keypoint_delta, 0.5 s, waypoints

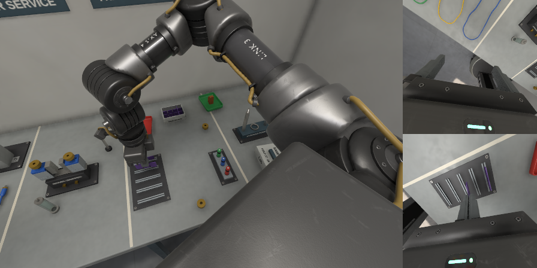R -177 495 302, -1 100 1, -17 -1 99, 1. L -568 338 -4, 0 100 0, 77 0 64, 110. Base. Head -40 50. Camera 582, 0 76 64, 100 0 0

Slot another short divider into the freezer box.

R519479610490499503510500492 L500500500
